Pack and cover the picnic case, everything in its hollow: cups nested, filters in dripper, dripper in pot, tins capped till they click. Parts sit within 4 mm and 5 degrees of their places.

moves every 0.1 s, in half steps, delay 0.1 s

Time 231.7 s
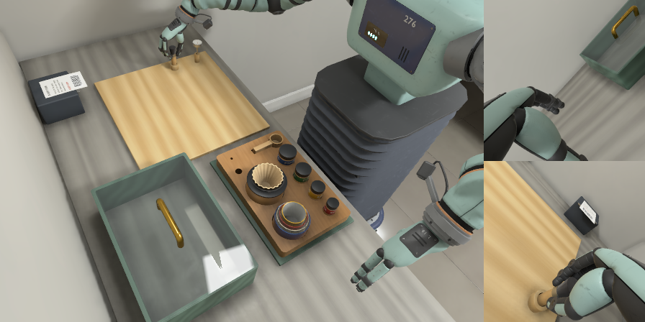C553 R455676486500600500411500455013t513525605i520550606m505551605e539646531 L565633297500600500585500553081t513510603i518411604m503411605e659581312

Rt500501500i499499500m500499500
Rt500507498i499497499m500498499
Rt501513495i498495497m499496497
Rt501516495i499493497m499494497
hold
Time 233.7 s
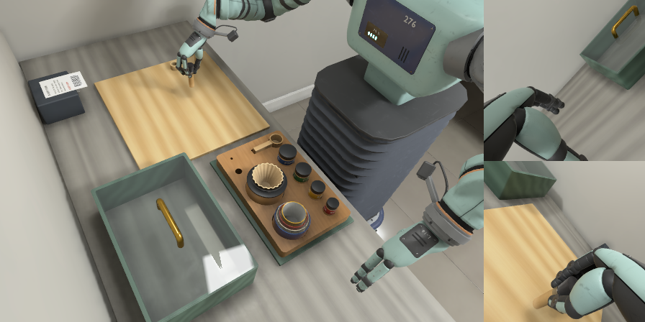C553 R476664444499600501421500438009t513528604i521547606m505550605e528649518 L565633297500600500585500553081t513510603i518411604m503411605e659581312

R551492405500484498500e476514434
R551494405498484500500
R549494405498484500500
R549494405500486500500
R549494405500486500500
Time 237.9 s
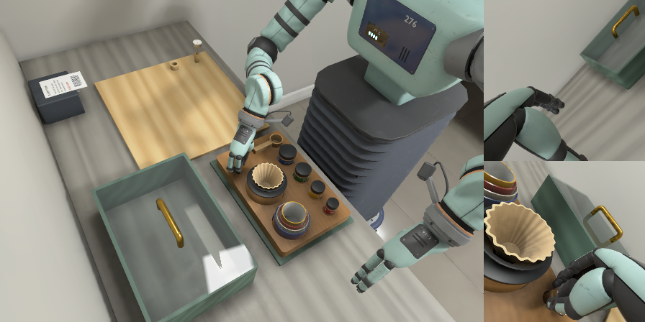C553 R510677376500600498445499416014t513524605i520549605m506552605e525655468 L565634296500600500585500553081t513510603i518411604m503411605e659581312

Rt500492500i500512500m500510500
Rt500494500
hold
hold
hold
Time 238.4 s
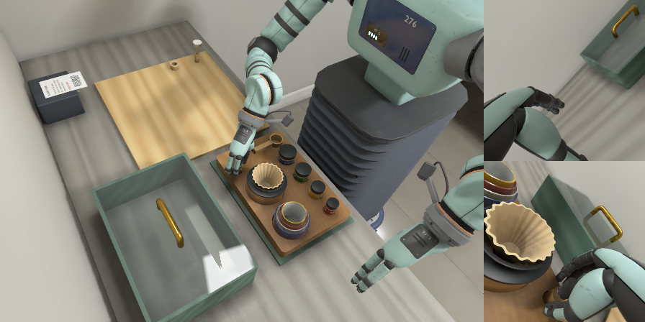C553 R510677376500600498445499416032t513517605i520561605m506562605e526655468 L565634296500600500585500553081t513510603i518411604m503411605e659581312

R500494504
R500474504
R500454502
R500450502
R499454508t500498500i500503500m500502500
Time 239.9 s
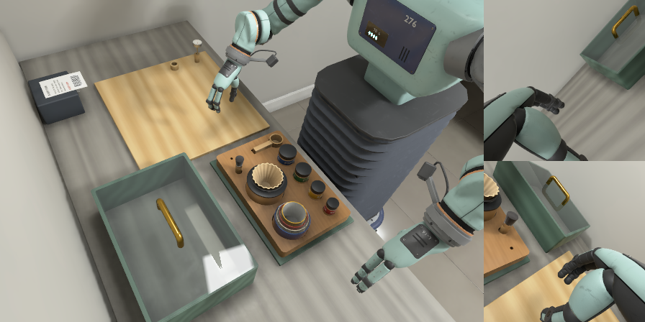C553 R497660421500600498429499430044t512511605i520567605m506568605e525654501 L565634296500600500585500553081t513510603i518411604m503411605e659581312

R468496605502518500500
R468496605502518502500
R470496602502516500500
R470496602502516500500e539484568
R470496602502518500500e544486561
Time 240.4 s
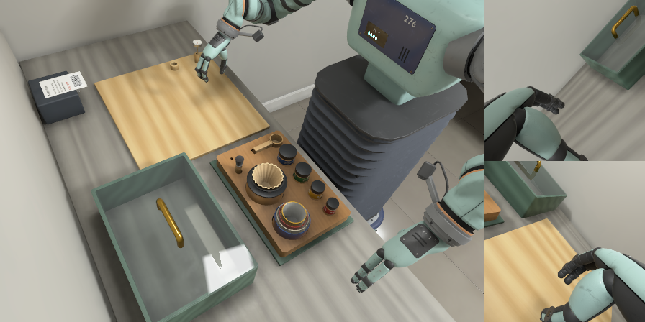C553 R488659449500600499418500442044t512511605i520567605m506568605e534650523 L565633297500600500585500553081t513510603i518411604m503411605e659581312

R470496602502518500500e545484555
R470498602502516502500e546486549
R472500602502516502500e545488541
R470502602502518500500e540490533
R470504602502516500500e540492527
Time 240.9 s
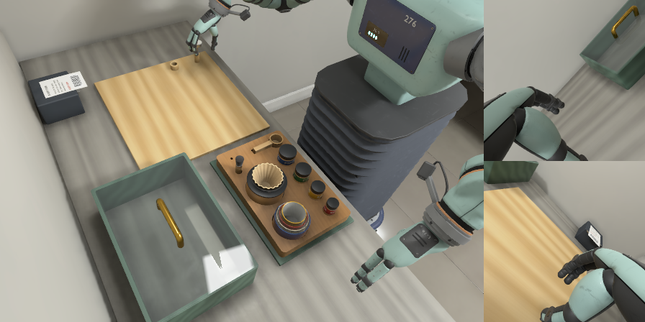C553 R480659478500600499410500456044t512511605i520567605m506568605e547646536 L565633297500600500585500553081t513510603i518411604m503411605e659581312

R472510598502512500500e537496520
R475514590502510500500e530500512
R484518564
R490520537
R496512517
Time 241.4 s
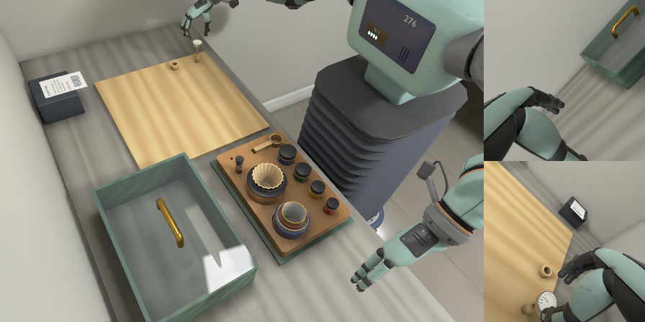C553 R474664498501600500407501462044t512511605i520567605m506568605e555646540 L565633297500600500585500553081t513510603i518411604m503411605e659581312

R501502506500500502500
hold
R502498500
R500500500
R500514498
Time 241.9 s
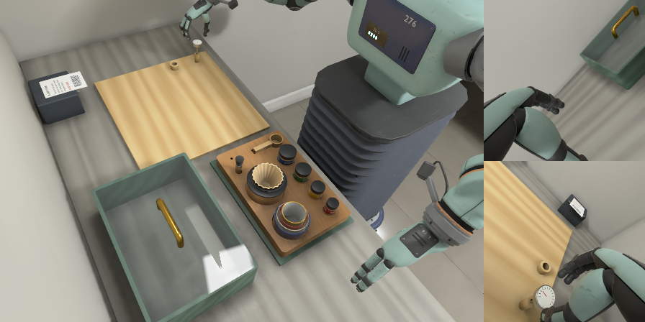C553 R473665498500600500407500462044t512511605i520567605m506568605e556646539 L565633297500600500585500553081t513510603i518411604m503411605e659581312

R500526496500502500500
R500526498
R502522500
R502512500
hold
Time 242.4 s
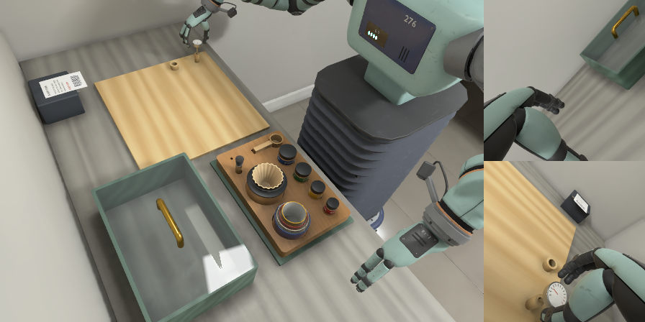C553 R473671498500600500407500463044t512511605i520567605m506568605e557649537 L565633297500600500585500553081t513510603i518411604m503411605e659581312

R502498502
Rt500505500i500497500m500498500
Rt500507500i500495500m500495500
Rt500507500
Rt500505500i500495500m500495500
Rt500505500i500495500m500495500
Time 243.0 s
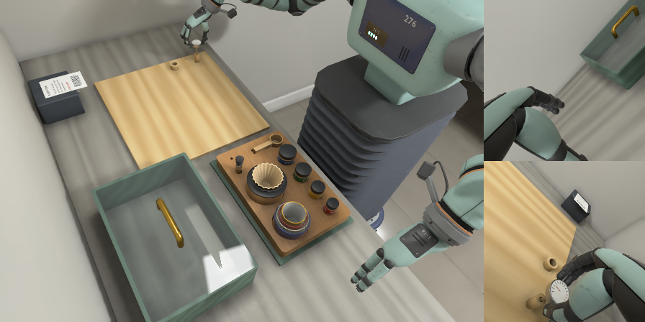C553 R473671498500600500407500463032t513518605i520562605m506563605e558649537 L565633297500600500585500553081t513510603i518411604m503411605e659581312

Rt500505500i500495500
Rt500502500i500495500m500495500
Rt500504499i500499500m500499500
Rt501511497i500496499m500497499
Rt502518495i499494498m500495498
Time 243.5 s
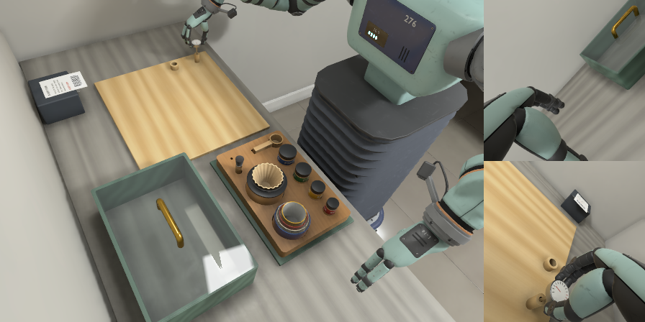C553 R473671498500600500407500463027t513520605i520559606m506560605e557649537 L565633297500600500585500553081t513510603i518411604m503411605e659581312

Ri499492498m499493497
Rt501516495i499491497m499491497
Ri499491498
Rm500492498
hold
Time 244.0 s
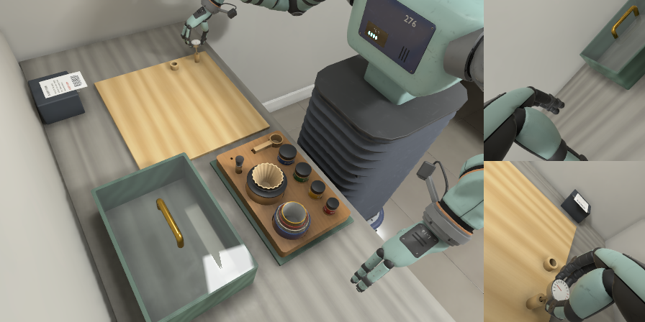C553 R473671498500600500407500463026t513521604i520559605m505559605e558649537 L565633297500600500585500553081t513510603i518411604m503411605e659581312

R500494500
R500482500
R502468502
R502462502e487486510
R502462500e485486508
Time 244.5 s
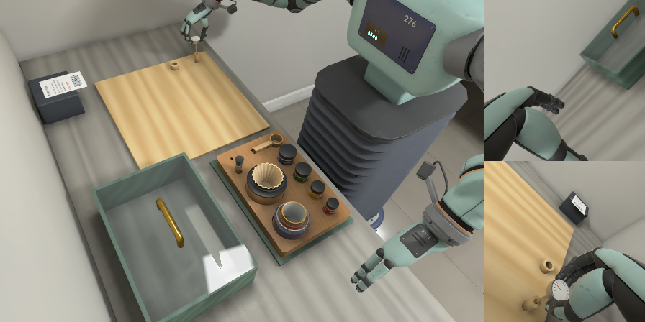C553 R473666498500600500407500463026t513522604i520559605m505560605e556647539 L565633297500600500585500553081t513510603i518411604m503411605e659581312

R503464494e485486508
R506468483
R513472460500496500500
R520478433500490500500
R526482416500486500500e466500486
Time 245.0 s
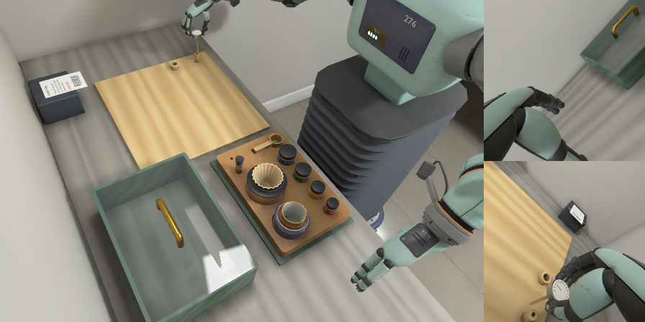C553 R476659489500600500408500460026t513522604i520559605m505560605e550643540 L565633297500600500585500553081t513510603i518411604m503411605e659581312

R529486408498484500500e463506476
R531490404498484502500e458506473
R531492404498482502500e452504468
R530492402498482500500e449506460
R530494402498482500500e450508452
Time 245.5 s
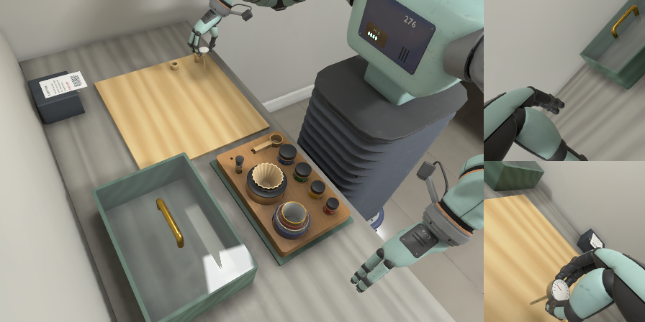C553 R484657462499600500416499446026t513522604i520559605m505560605e538645532 L565633297500600500585500553081t513510603i518411604m503411605e659581312

R531496404498482500500e451512444
R531496404498482500500e452514435
R530496402498482500500e455514429
R530496402498482500500e461514424
R531496404498482500500e466514420
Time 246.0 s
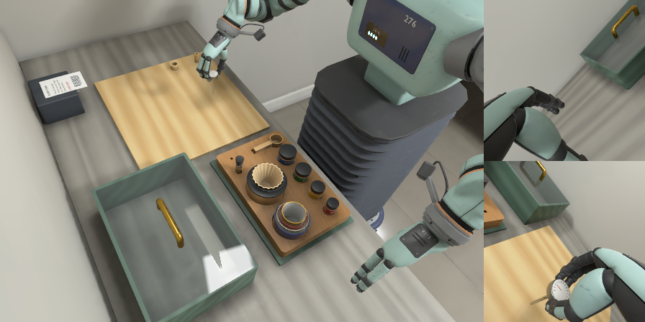C553 R492656434498600500426498433026t513522604i520559605m505560605e525648514 L565633297500600500585500553081t513510603i518411604m503411605e659581312

R533498403498480500500e469514415
R531500404498480500500e477512414
R530500402498482500500e483510413
R530500402498482500500e489506413
R531504406498482500500
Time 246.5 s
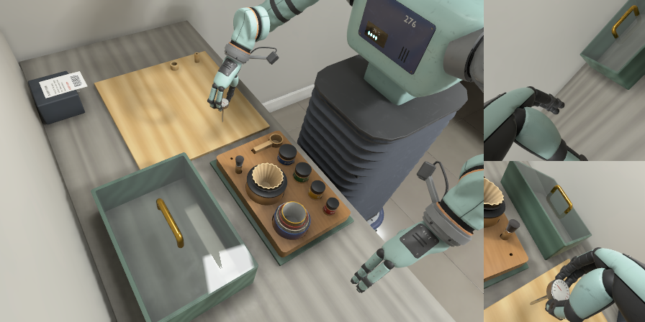C553 R500657407498600499439498421026t513522604i520559605m505560605e519651489 L565633296500600500585500553081t513510603i518411604m503411605e659581312

R529508410498486500500
R526512416498490500500
R519518439
R512520466
R504510487
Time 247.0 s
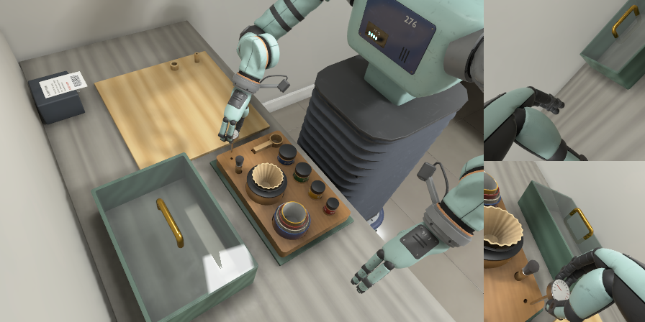C553 R506662387498600499445498416026t513522604i520559605m505560605e520651474 L565634296500600500585500553081t513510603i518411604m503411605e659581312

hold
R500498502498500500500
hold
hold
R503502506496500502500
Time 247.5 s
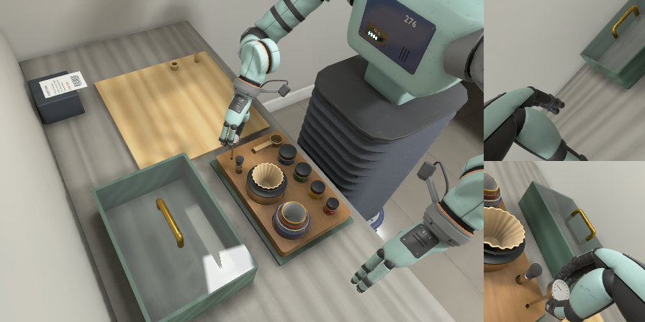C553 R506662387497600499445497416026t513522604i520559605m505560605e520651474 L565634296500600500585500553081t513510603i518411604m503411605e659581312

R505506509495500505500
R505508509497500504500
R501512506
R500522502
R500530502
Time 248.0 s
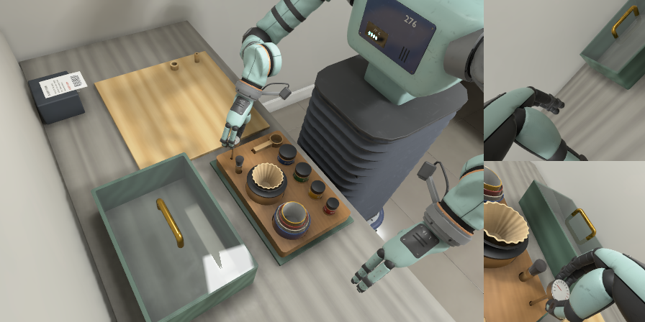C553 R506667388495600496445494416026t513522604i520559605m505560605e522654477 L565633296500600500585500553081t513510603i518411604m503411605e659581312

R502530502
R502524504
R500512504t501515497i499490498m500491497
R500502504
hold
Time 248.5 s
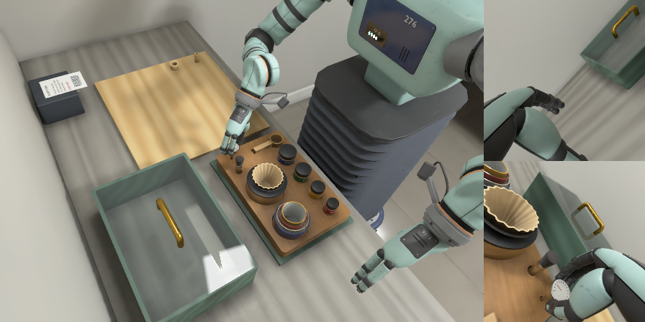C553 R506672388495600496445494416026t512521605i520558605m505559605e524655479 L565633296500600500585500553081t513510603i518411604m503411605e659581312

hold
Rt501513497i499494499m500494498
Rt500504499i500498499m500498499
Rt500499500i500501500m500501500
Rt500499500i500501500m500501500
Rt500498500i500502500m500502500
Rt500498500i500503500m500503500
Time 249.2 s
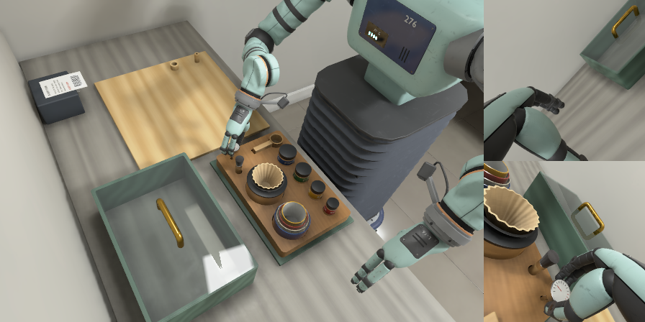C553 R506672388495600496445494416030t512519605i520560605m505561605e524655479 L565634296500600500585500553081t513510603i518411604m503411605e659581312

Rt500493500i500506500m500506500
hold
Rm500503500
Rt501498499
hold
hold
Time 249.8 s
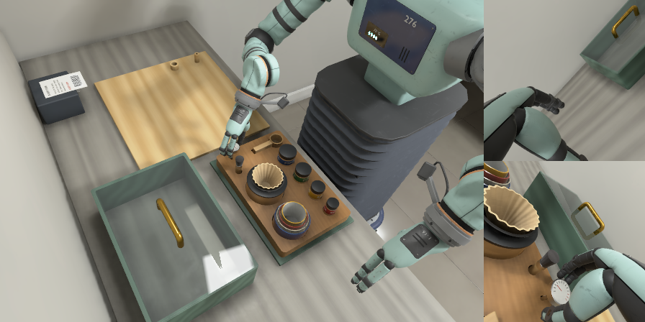C553 R506672388495600496445494416042t513512604i520566605m505566605e524655479 L565634296500600500585500553081t513510603i518411604m503411605e659581312

hold
R498494500
R494492497t500503500i500497500m500498500
Rt500505500i500495500m500496500
Ri500495500m500496500
Rt500504500i500495500m500496500
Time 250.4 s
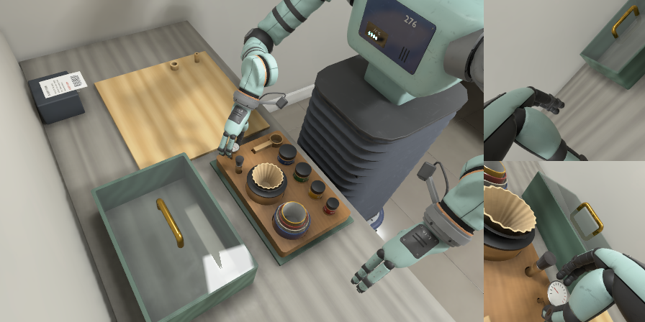C553 R505672387495600496445494416035t513515604i520562605m505563605e523655478 L565634296500600500585500553081t513510603i518411604m503411605e659581312

Rt500504500i500495500m500496500
Ri500495500m500496500
Rt499500500i500497500m500496500
Rt500498500i499500499m500496500
Rm500496500
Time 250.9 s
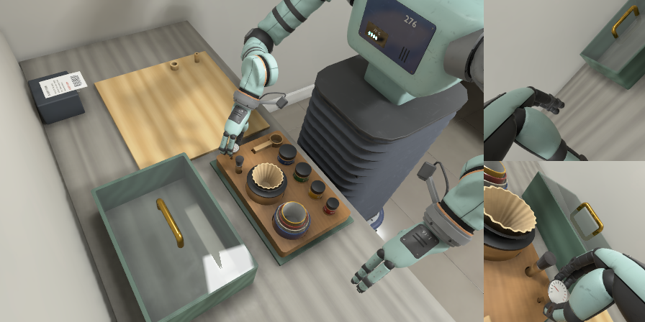C553 R505672387495600496445494416029t513516604i520558605m505557605e523655478 L565634296500600500585500553081t513510603i518411604m503411605e659581312

Ri500501500m500496500
Rt500503500i500499500m500501500
Rt500508499i500497500m500500499
Rt500506500i500498500
Ri500498500
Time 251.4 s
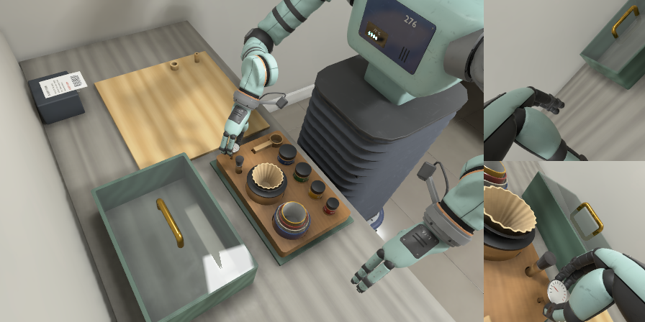C553 R505672387495600496445494416028t513518604i520558605m505557605e523655478 L565634296500600500585500553081t513510603i518411604m503411605e659581312

Rt500504499i499497499m500498499
Rt500505499i499496499m500497499
hold
Rt501507499m500497500
R500496504500500498500i500496499m500497500
R499494504500500496500
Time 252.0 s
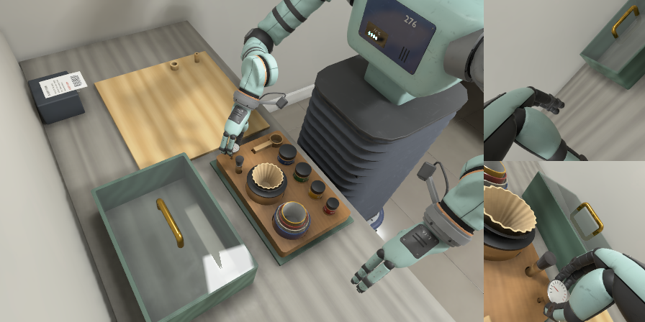C553 R506672387495600496445494416027t513518604i520558605m505556605e523655478 L565634296500600500585500553081t513510603i518411604m503411605e659581312

R499492504500500496500
R499494504498500496500t500508499
R498498502m500497499
R500504502
hold
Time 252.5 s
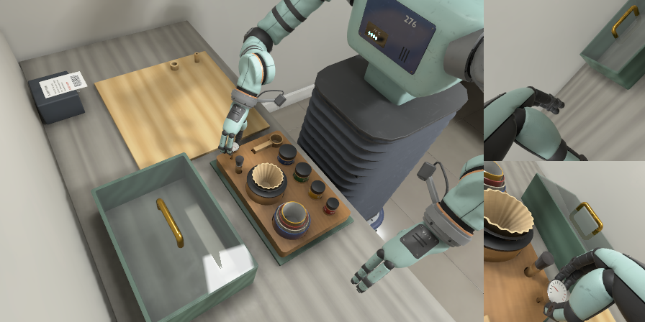C553 R505671387498600495445495416027t512518604i520557605m505556605e523655479 L565633296500600500585500553081t513510603i518411604m503411605e659581312

hold
Rt501509498i499495499m500496499
hold
Rt501507499i499496499m500497499
Rt500502500i500499500m500499500
Rt500499500i500501500m500501500
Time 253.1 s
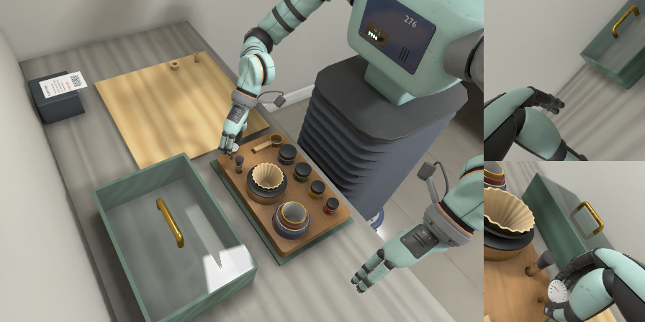C553 R505672387498600495445495416027t512517604i520557605m505556605e523655479 L565634296500600500585500553081t513510603i518411604m503411605e659581312

Rt500499500m500502500
Rt500498500i500502500m500502500
Rt500498500i500503500m500503500
Rt500495500i500506500m500507500
Rt500496500i500506500m500508500
Rt500498500
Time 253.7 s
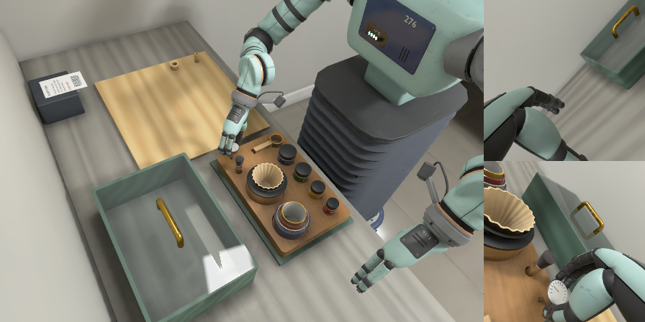C553 R505672387498600495445495416037t512513605i520563605m506562605e523655479 L565634296500600500585500553081t513510603i518411604m503411605e659581312

hold
hold
hold
R495498505
R489498507
R487496508
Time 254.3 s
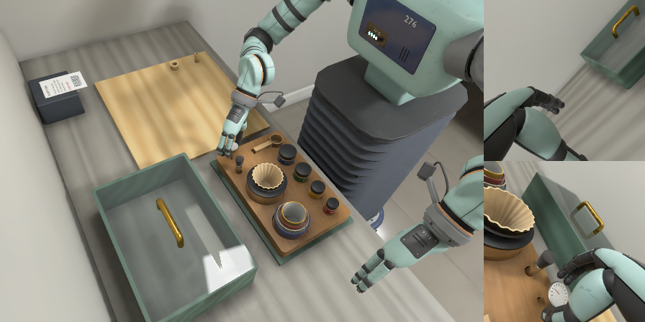C553 R504672388498600495445495417041t512512605i520566605m506566605e522654479 L565634296500600500585500553081t513510603i518411604m503411605e659581312

R489496505
R494498503
R498498500
R500496498
R500496498
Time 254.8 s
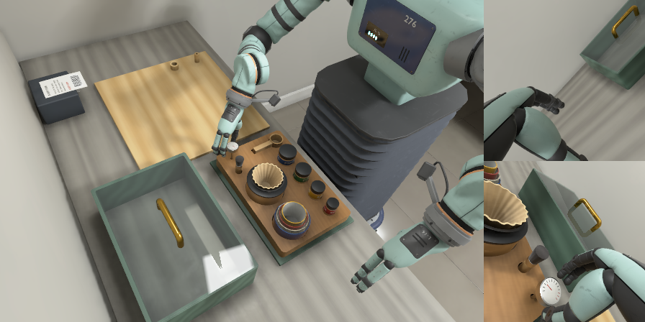C553 R502672388498600495445495416041t512512605i520566605m506566605e522654479 L565634296500600500585500553081t513510603i518411604m503411605e659581312

R500498498
R502498498
R502496498
R500496498
R500498498
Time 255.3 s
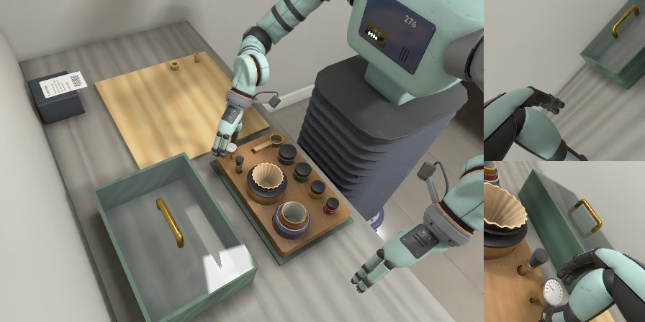C553 R502672387498600495445495416041t512512605i520566605m506566605e522653478 L565634296500600500585500553081t513510603i518411604m503411605e659581312

R500498498
R500496500500500500500
hold
hold
R504496501502514500500
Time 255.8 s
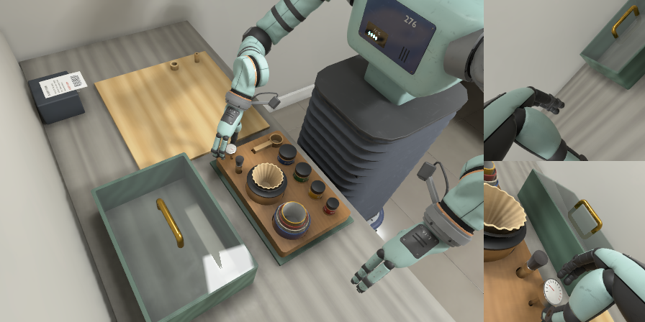C553 R502672386498600495445495416041t512512605i520566605m506566605e521653478 L565634296500600500585500553081t513510603i518411604m503411605e659581312

R508496501504528498500
R508496501504532498500
R508496503504532498500
R508496503504532498500
R508496503504530500500
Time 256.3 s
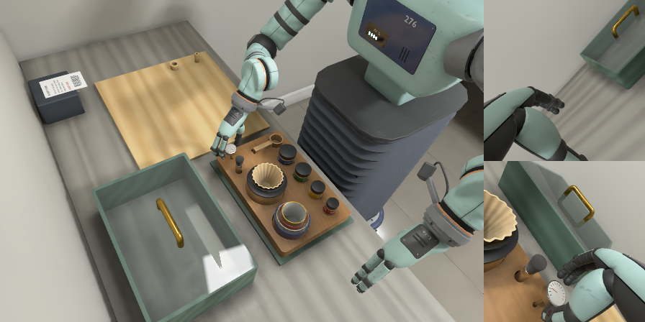C553 R504672386500600499425499433041t512512605i520566605m506566605e528657470 L565634296500600500585500553081t513510603i518411604m503411605e659581312

R507498505502518500500
R505498505500506500500
R507498505
R507498507
R505496505
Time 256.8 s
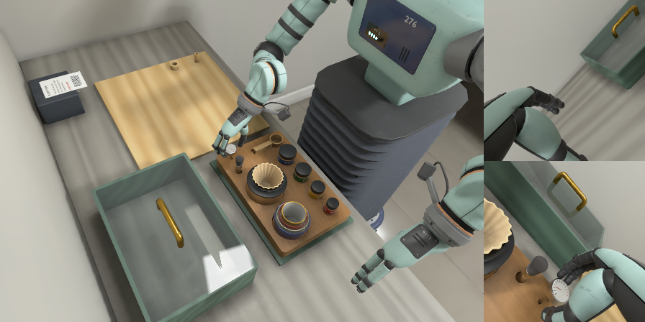C553 R505672387500600500418500442041t512512605i520566605m506566605e531659468 L565634296500600500585500553081t513510603i518411604m503411605e659581312

R502496504
R502498504
R503498506
hold
hold
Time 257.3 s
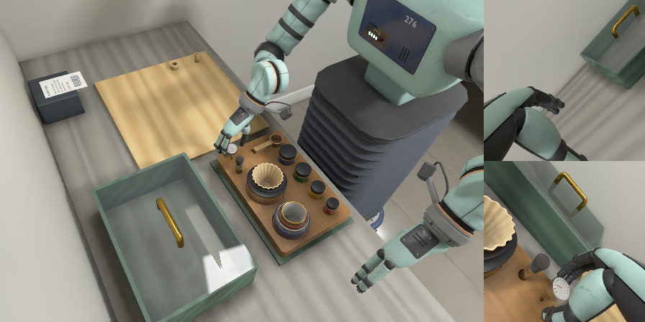C553 R506672387500600500418500442041t512512605i520566605m506566605e531659469 L565634296500600500585500553081t513510603i518411604m503411605e659581312

hold
R502496502
R504496503
hold
R502498504
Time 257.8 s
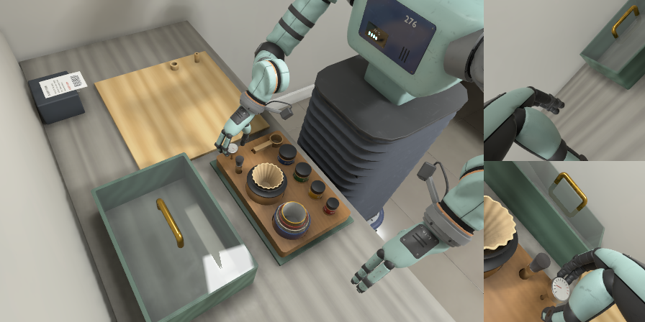C553 R506672387500600500418500442041t512512605i520566605m506566605e532659469 L565634296500600500585500553081t513510603i518411604m503411605e659581312

R502498504
R502498504
R504496503
R504496503
hold
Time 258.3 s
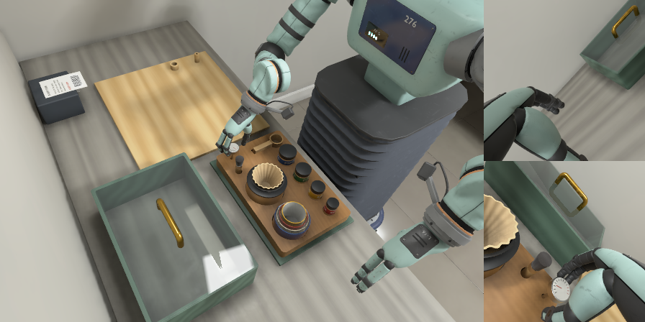C553 R507672388500600500418500442042t512512605i520566605m506566605e532660469 L565634296500600500585500553081t513510603i518411604m503411605e659581312

hold
hold
R496498500
R492496499
R494488501
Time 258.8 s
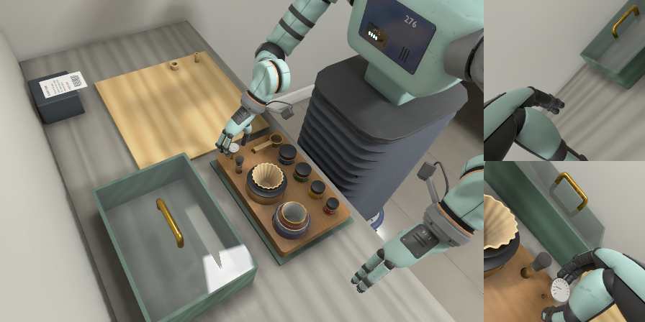C553 R506672387500600500418500442042t512512605i520566605m506566605e532659468 L565634296500600500585500553081t513510603i518411604m503411605e659581312

R500480502
R502476502
R502478502
R500486502
hold
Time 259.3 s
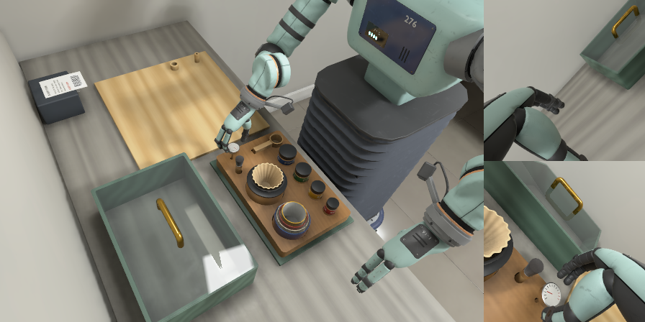C553 R506667387500600500418500442042t512512605i520566605m506566605e532659466 L565634296500600500585500553081t513510603i518411604m503411605e659581312

hold
hold
Lt515493502i501494498m500497500
Lt540468497i502483491m500486497
Lt550442483i503476485m500477493
Lt533425466i504474480m500471487
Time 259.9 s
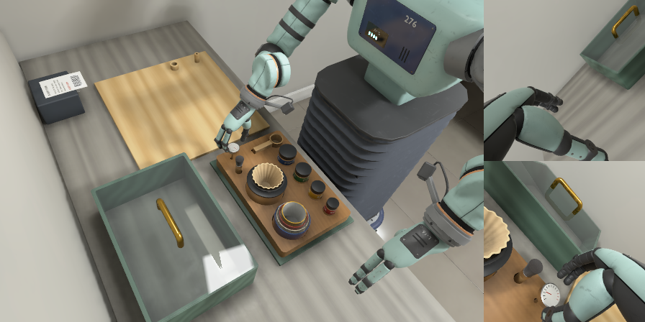C553 R506667387500600500418500442042t512512605i520566605m506566605e532659466 L565634296500600500585500553075t550485602i519397598m503397603e659581312

Lt500431462m500478487
Lt484455474
Lt483477487i500499498m500492492
Lt492492495i499507506m500497497
Lt498499501i498525512m501514508
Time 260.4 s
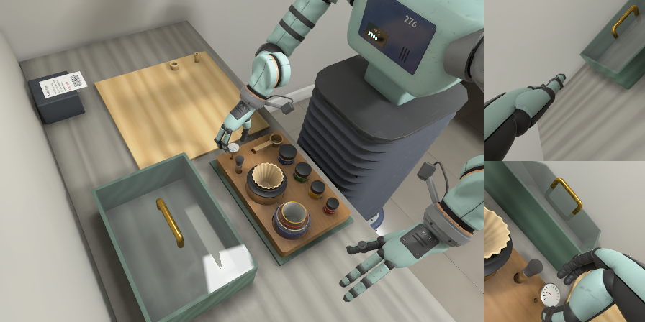C553 R506667387500600500418500442042t512512605i520566605m506566605e532659466 L565634296500600500585500553024t550415564i522384587m503373588e659581312

Lt503503502i498540506m501538513
Lt501503503i498542496m501548505
Lt501502502m500539496
Lt502502501
hold
